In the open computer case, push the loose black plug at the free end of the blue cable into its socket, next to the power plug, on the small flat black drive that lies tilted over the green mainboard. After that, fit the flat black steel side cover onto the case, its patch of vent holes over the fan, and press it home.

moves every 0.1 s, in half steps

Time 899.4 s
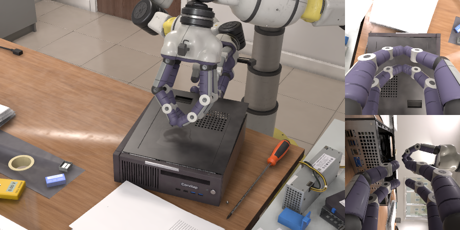C534 R526695585467503405500400497014t530480735i529520734m471520734r471480734e481714755 L508689532487591462405500532000t529512731i529493731m471490731r471509731e631636593

Rt499504499 Lt500488494i500519490m500520490r500481490
Lt500494497i500511495m500512495r500489495
Lt500500499i500503499m500503499r500497499
Lt500505502i500495503m500495502r500505502
Rr500499500
Lt500503501r500503501
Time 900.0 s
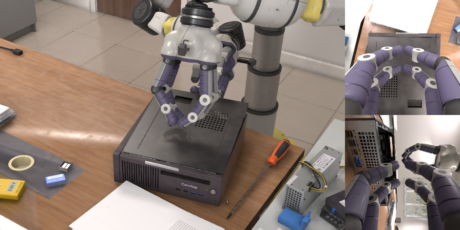C534 R526695585468503405500400497014t529480735i529520734m471520734r471481735e481714755 L508689532487591462405500532002t529516732i529489734m471486733r471513732e631636593

Lt500489495i500516492m500516493r500484493
Lt500476489i500533482m500533483r500467483
Lt500474487i500536478m500537479r500463479
Lt500481491i500527484m500528485r500472485
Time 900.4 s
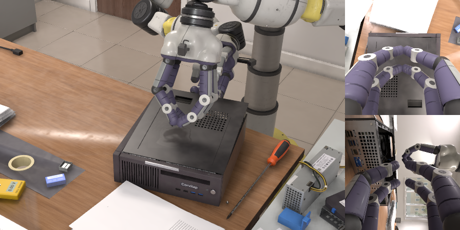C534 R526695585468503405500400497014t529480735i529520734m471520734r471481735e481714755 L508689532487591462405500532000t529512731i529493732m471489731r471509731e631636593

Lt500488494i500519490m500520490r500481490
Lt500494497i500511495m500512495r500489495
Lt500500499i500503498m500503498r500497498
R500502500497500500500 Lt500505502i500495502m500495502r500505502
R500508500 Li500495502
R501512502496500501500 Lt500503501
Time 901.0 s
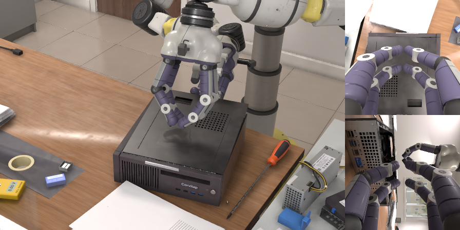C534 R526696585467502405500400498014t529480735i529520734m471520734r471481735e481715755 L508689532487591462405500532003t529517733i529488733m471485733r471513733e631636593

R501512502494500502500 Lt500489495i500516493m500516493r500484493
R501512502494500502500 Lt500476489i500533482m500533483r500467483
R498510501496500501500t501503498 Lt500474487i500536478m500537479r500463479
R498510501496500501500 Lt500481491i500527485m500528485r500472485
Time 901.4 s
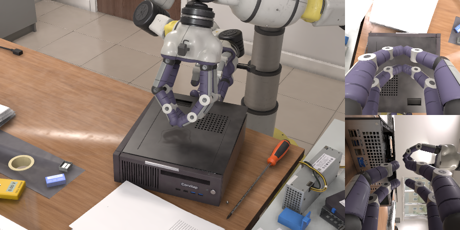C534 R526699585467498406502400502014t530480734i529520734m471520734r471481735e482717757 L508689532487591462405500532000t529512731i529493731m471490731r471509731e631636593

R500510500496500501500 Lt500488494i500519490m500520490r500480490
R501510502496500501500 Lt500494497i500511495m500512495r500489495
R501508502t500504499 Lt500500499i500503498m500503498r500497498
R501508502497500500500 Lt500505502i500494502m500495502r500505502
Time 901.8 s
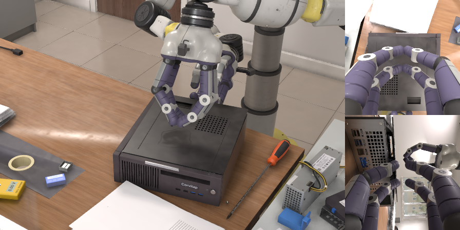C534 R526701586467495406502400504014t530480734i529520734m471520734r471481734e483718758 L508689532487591462405500532000t529514731i529492732m471488731r471510731e631636593

R501506502497500500500t499504499 Li500495502
R500506500496498501500 Lt500503501
R500506500 Lt500489495i500516493m500516493r500484493
R500506500e497498500 Lt500476489i500533482m500533483r500467483
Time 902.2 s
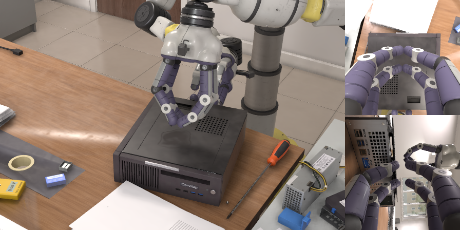C534 R526703586468493406503400506014t529480734i529520734m471520734r471481734e483718759 L508689532487591462405500532000t529513731i529493731m471489731r471509731e631636593

R500504500497500500500e499498498 Lt500474487i500536478m500537479r500463479
R500502500 Lt500481491i500527485m500528485r500472485
Lt500488494i500519490m500520490r500481490
Lt500494497i500511495m500512495r500489495
Lt500500499i500503498m500503498r500497498
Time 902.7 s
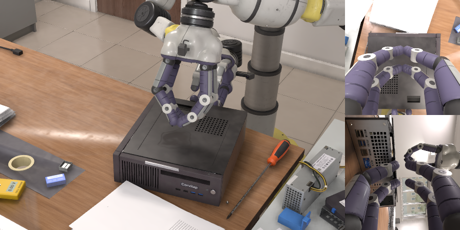C534 R526703586468493406503400507014t529480734i529520734m471520734r471481734e483718759 L508689532487591462405500532000t529513731i529493731m471489731r471509731e631636593

Lt500505502i500495503m500495502r500505502
hold
Lt500502501i500498501m500499501r500501501
Lt500488495i500517491m500518492r500482492
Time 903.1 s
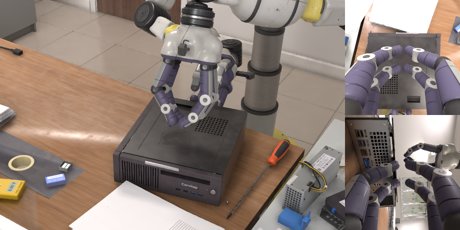C534 R526703586468493406503400507014t529480734i529520734m471520734r471481734e483718759 L508689532487591462405500532003t529517733i529489734m471485733r471513733e631636593

Rt500503499 Lt500476489i500534481m500534482r500466482
Lt500474487i500535479m500536479r500464479
Rr500499500 Lt500481490i500527484m500528484r500472484
Rt501504499 Lt500488494i500520490m500520490r500480490
Lt500494496i500512494m500512494r500488494
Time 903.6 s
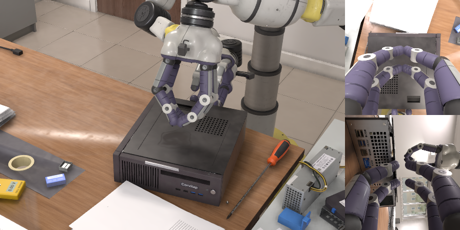C534 R526703586468493406503400507014t530480735i529520734m471520734r471480734e483718759 L508689532487591462405500532000t529513731i529493731m471489731r471509731e631636593

Lt500499499i500503499m500504498r500496498
Rt500503499 Lt500504501i500495502m500496501r500504501
Lt500504502i500494503m500496502r500505502
Lt500503501
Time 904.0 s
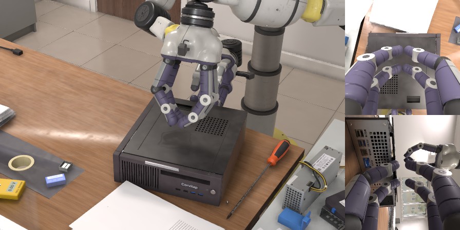C534 R526703586468493406503400507014t530480735i529520734m471520734r471480734e483718759 L508689532487591462405500532003t529517732i529488733m471486733r471513732e631636593

Lt500492497i500511495m500511496r500489496
Lt500479491i500529485m500529486r500471486
Lt500472487i500538477m500538478r500462478
Rr500499501 Lt500479490i500530483m500531483r500470483
Lt500486493i500523488m500522488r500478488
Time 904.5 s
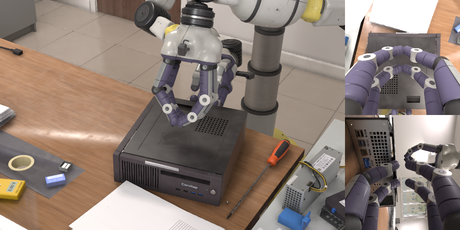C534 R526703586468493406503400507014t530480735i529520734m471520734r471480735e483718759 L508689532487591462405500532000t529512731i529492732m471489731r471509731e631636593

Rt499503499 Lt500492496i500515493m500514493r500486493
Lt500498498i500506497m500506497r500494497
Lt500503501i500498501m500498501r500503501
Rt500503499 Lt500505502i500495502m500496502r500505502
hold
Lt500493498i500510496m500510496r500489496
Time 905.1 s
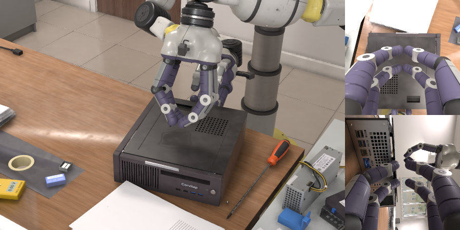C534 R527703586468493406503400507014t529480735i529520734m471520734r471480735e483718759 L508689532487591462405500532003t529517733i529489733m471486733r471513733e631636593

Lt500479491i500528486m500528486r500472486
Lt500472486i500538478m500538478r500462478
Lt500478489i500530483m500531483r500470483
Lt500485492i500522488m500522488r500478488
Lt500491495i500514493m500514493r500486493
Rr500499500 Lt500497498i500506497m500506497r500494497
Lt500503501i500497501m500497501r500502501
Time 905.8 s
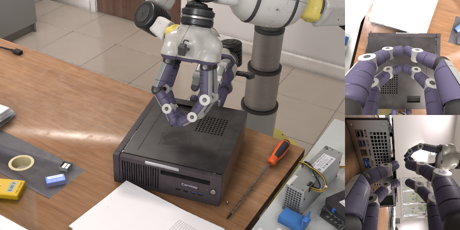C534 R526703586468493406503400507014t529480735i529520734m471520734r471480735e483718759 L508689532487591462405500532000t529514732i529492732m471489731r471510731e631636593

Lt500504501i500495502m500495502r500504502
hold
Rt500503498 Lt500493497i500510496m500511496r500490496
L494506487t500480491i500528486m500529486r500472486
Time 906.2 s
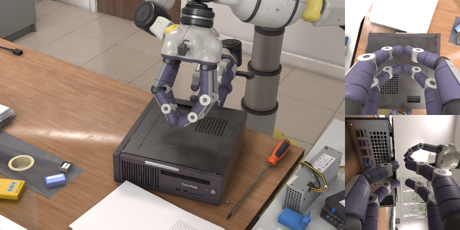C534 R526703586468493406503400507014t529480735i529520734m471520734r471480734e483718759 L508689532487591462405500532000t529514731i529492732m471489732r471510732e631636593

L487518466t500473487i500537478m500538478r500463478
L482526453t500481490i500527484m500529484r500472484
Rt500503499 L479526450t500487494i500519490m500520490r500480490
L482522453t500494496i500511494m500512494r500488494
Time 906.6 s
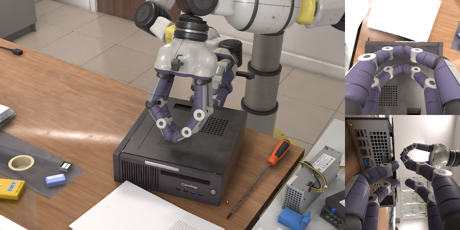C534 R526703586468493406503400507015t529480734i529520734m471520734r471480734e483718759 L504694522488592463405501532000t529512731i529493732m471489731r471509731e624635596

L483522457t500500499i500503498m500503498r500497498
L487522466t500505502i500495502m500495502r500505502
L491518476
Rt500504499 L495514488t500503501i500496502
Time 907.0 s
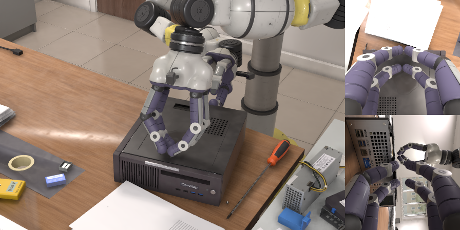C534 R526703586468493406503400507015t529479734i529520734m471520734r471480734e483718759 L502699515488592463405500532003t529517733i529489733m471485733r471513733e617634599

L498512494t500489495i500515493m500516493r500484493
L497510497t500476489i500532483m500533483r500467483
L499508498t500474487i500536478m500537479r500463478
L500506500t500481491i500527485m500528485r500472485
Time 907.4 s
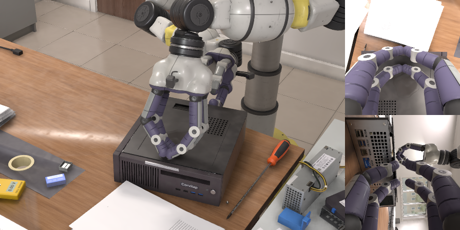C534 R526703586468493406503400507014t529480735i529520734m471520734r471480734e483718759 L501700514487592462405500532000t529512731i529493731m471490731r471508731e617635599

L500506500t500488494i500519490m500520490r500481490
Rr500501500 Lt500494497i500511495m500512495r500489495
Rr500501500 Lt500500499i500503499m500503499r500497499
Rr500501500 Lt500506501i500495502m500495502r500505502
Rr500499500
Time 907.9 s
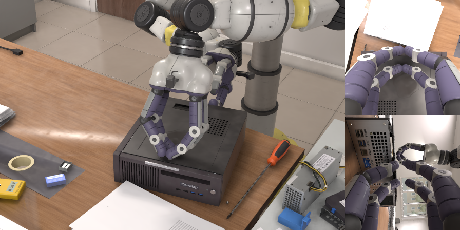C534 R526703586468493406503400507015t529480735i529520734m471520734r471481734e483718759 L501700514487592462405500532000t529516731i529490732m471488731r471511731e617635599

Rt501505499r500499500 L500508500t500501501i500497501m500498501r500502501
Lt500487495i500517492m500514493r500486493
R500500500 Lt500475489i500533482m500528484r500472484
R499502498498500501500t500504498 Lt500475488i500535479m500533480r500467480
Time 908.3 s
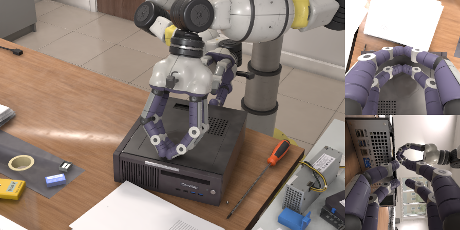C534 R526703586468493406503400507014t530480735i529520734m471520734r471480734e483718759 L501701514487592462405500532000t529512731i529493731m471490730r471509730e617635599

R499502498 Lt500481491i500528485m500526486r500474486
R500502500497500500500 Lt500488494i500520490m500518491r500481491
R500502500 Lt500494497i500512495m500511496r500489496
R500502500 Lt500500499i500503499m500503500r500496500
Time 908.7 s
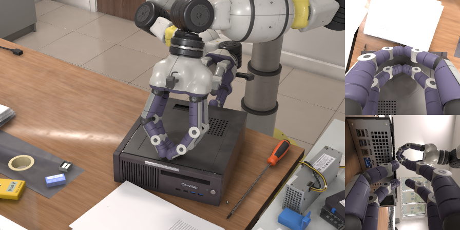C534 R526704586468492406503400508014t530480735i529520734m471520734r471481734e483719760 L501701514487592462405500532000t529513731i529493731m471489730r471509730e617635599

R498502501497500500500 Lt500505501i500495502m500496503r500504503
R500504503t499504498 Lt500504502i500495502m500496503r500505503
R501504502r500499501 L500506500m500496502r500504502
R501504502498500501500 Lt500490496i500514494m500511495r500489495
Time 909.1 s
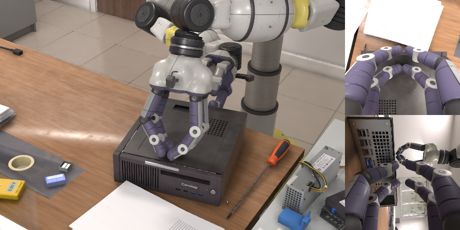C534 R526705586468490406504400509015t529479735i529520734m471520734r471481734e483719760 L501701515487592462405500532003t529517733i529489733m471488731r471511731e617635599

Lt500477490i500531484m500526486r500474486
R500504503 Lt500473486i500537478m500534479r500466479
R501504504t500504499r500498501 Lt500480490i500528484m500526485r500474485
R501504504497500500500t500504499 Lt500487494i500520490m500519492r500481491
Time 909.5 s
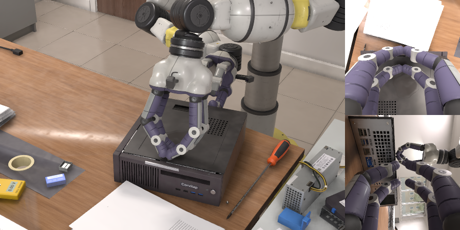C534 R526705587468490406504401510013t529481734i529520734m471520734r471481735e484719761 L501701515487592462405500532000t529512731i529493731m471490729r471509729e617635599

R504504505 Lt500493497i500512494m500511496r500489496
R504504507t500503499r500498500 Lt500499499i500504498m500504499r500497499
R506504513 Lt500505501i500495502m500496503r500504503
R507504518r500499500 Li500495502m500495503r500505503
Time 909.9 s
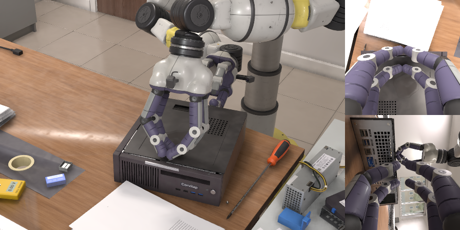C534 R527706589468489406504401511011t529484734i529520734m471520734r471479735e484720762 L501701515487592462405500532000t529516732i529490732m471488731r471511731e617635599

R504504515t500498500r500501499 Lt500503501
Rt500497501r500501500 Lt500490496i500514494m500511495r500489495
Lt500477491i500531484m500526486r500474486
Lt500473487i500537478m500534479r500465479
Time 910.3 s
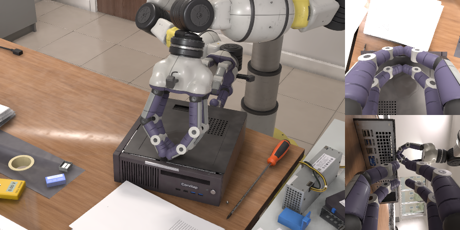C534 R528706590468489406504401510013t529481734i529520734m471520734r471480735e484721763 L501701514487592462405500532000t529512731i529493731m471490730r471509730e617635599

Lt500481491i500528484m500526486r500474485
Lt500488494i500520489m500518491r500481491
Lt500494497i500512494m500511496r500489496
Lt500499499i500504498m500503499r500496499
Lt500505501i500496502m500496503r500504503
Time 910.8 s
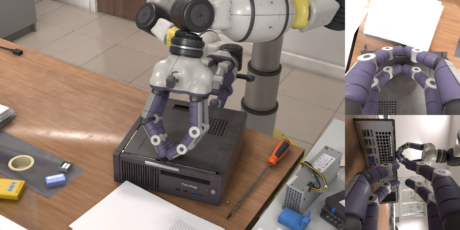C534 R528706590468489406504401511013t529481734i529520734m471520734r471480735e484721763 L501701514487592462405500532000t529514731i529492732m471489730r471510730e617635599

Lt500505501i500495502m500495503r500505503
hold
Lt500492497i500511495m500508496r500492496
Lt500479492i500528486m500523488r500477488
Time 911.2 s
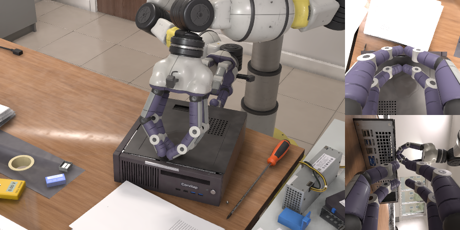C534 R528706590468489406504401511013t529481734i529520734m471520734r471480735e484721763 L501701514487592462405500532000t529514731i529492732m471489731r471510731e617635599

Lt500472487i500538478m500535479r500466479
Lt500478490i500531483m500528484r500472484
Lt500485493i500523488m500521490r500479490
Lt500491496i500516493m500513495r500487495
Lt500497499i500507497m500506499r500494499
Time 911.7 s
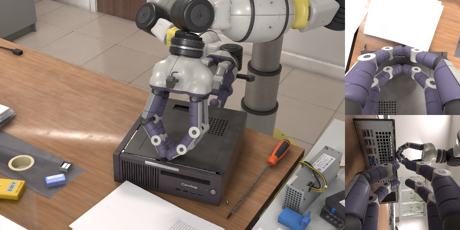C534 R528706590468489406504401511013t529481734i529520734m471520734r471480735e484721763 L501701514487592462405500532000t529512731i529492732m471489730r471509730e617635599

Lt500503501i500499501m500498502r500502502
Lt500505501i500495502m500495503r500505503
Lm500496502r500504502
Lt500494497i500508496m500506497r500494497
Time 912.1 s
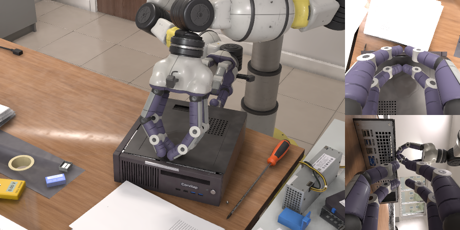C534 R528706590468489406504401511013t529481734i529520734m471520734r471480735e484721763 L501701515487592462405500532003t529517732i529488733m471488731r471511731e617635599

Lt500481492i500527487m500522489r500479489
Lt500472487i500539477m500534479r500466479
Lt500478490i500531482m500528484r500471484
Lt500485493i500523488m500520490r500479490
Lt500491495i500516492m500513494r500486494
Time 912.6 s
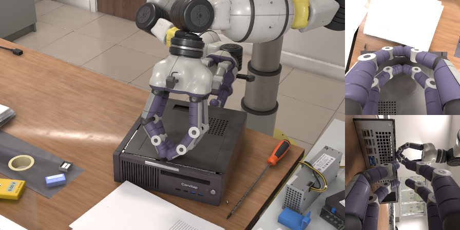C534 R528706590468489406504401511013t529481734i529520734m471520734r471480735e484721763 L501701514487592462405500532000t529512731i529492732m471489730r471509730e617635599

Lt500497498i500507496m500506498r500494498
Lt500503501i500499501m500498502r500502502
Lt500505501i500495502m500495503r500505503
Lt500504501
Lt500495498i500507497m500505498r500496498
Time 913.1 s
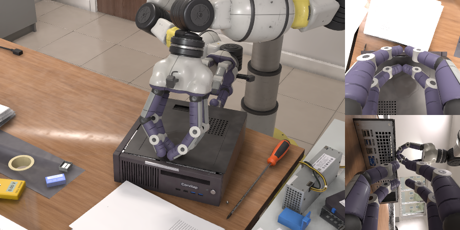C534 R528706590468489406504401511013t529481734i529520734m471520734r471480735e484721763 L501701515487592462405500532003t529517732i529489733m471488731r471511731e617635599

Lt500482493i500525488m500520490r500480490
Lt500472487i500538478m500534480r500466480
Lt500479490i500530483m500527485r500473485
Lt500486493i500522488m500519490r500480490
Lt500492496i500514493m500512495r500488495
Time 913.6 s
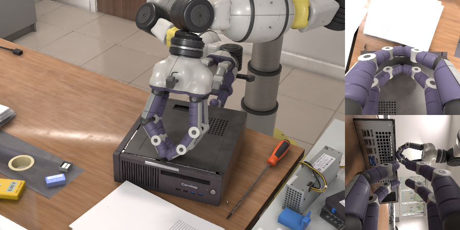C534 R528706590468489406504401511013t529481734i529520734m471520734r471480735e484721763 L501701514487592462405500532000t529512731i529493732m471490729r471509730e617635599

Lt500498499i500506497m500504499r500496499
L501496502t500504501i500497501m500497503r500503503
L501488504t500505501i500495502m500495503r500505503
L505482512
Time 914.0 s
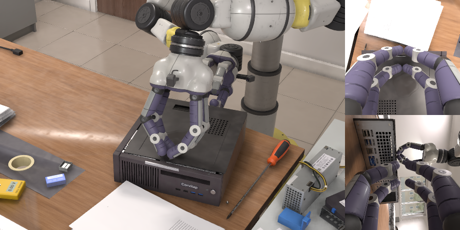C534 R528706590468489406504401510013t529481734i529520734m471520734r471480735e484721763 L502699515487591462405500532002t529517732i529489733m471486732r471513732e618635599

R500500500 L508478522t500493498i500509496m500509496r500491496
L514478535t500480492i500527486m500527487r500473487
L520482549t500472486i500539477m500538478r500462478
L524482560t500478489i500532482m500531483r500469483
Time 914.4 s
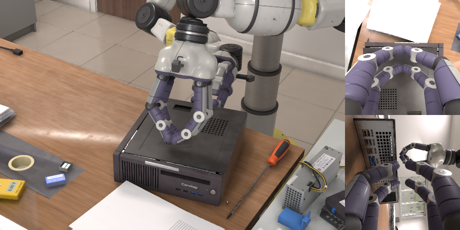C534 R527706590468489406504401510013t529481734i529520734m471520734r471480735e484721763 L505695524487591460405500532000t529512731i529493731m471490730r471509731e625636595

L525482565t500485493i500523488m500523489r500477488e538514486
L517490546t500491496i500515493m500515493r500485493
L508500519t500497498i500507497m500507497r500494497
L501502502t500503501i500499501m500498501r500502501
